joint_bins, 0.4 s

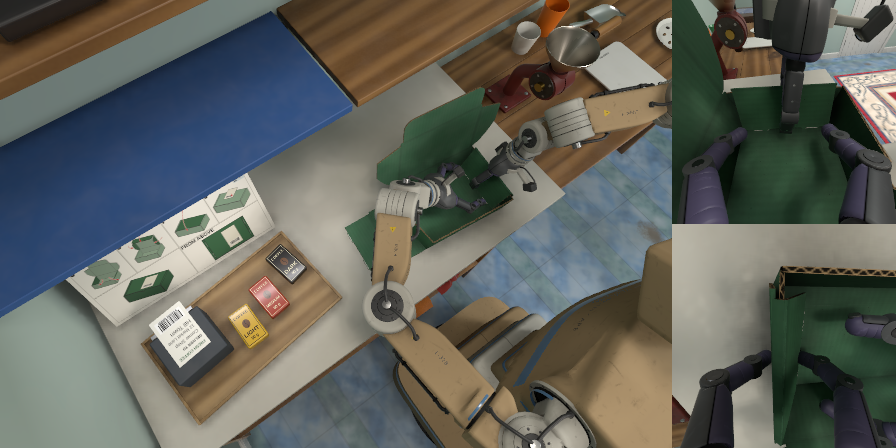R joints 115 15 -110 91 -66 14 85, 465 -120 876, 16 12 -98, 12 98 14, 25, tips 0 -20 144, 0 22 145. L joints 85 11 -80 62 -51 30 141, 472 -64 905, -11 -85 -52, -99 12 0, 87, tips 0 52 146, 0 -51 146. Torso joints 398. Base. Camera 249 485 1874, 31 -22 -93, -57 -82 0

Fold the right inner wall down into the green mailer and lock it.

129 131 128 130 127 128 127 19 128 130 127 128 125 126 119 120 125 118 136 128 122 177 128 128 128 128 128 128 128 128 128 128
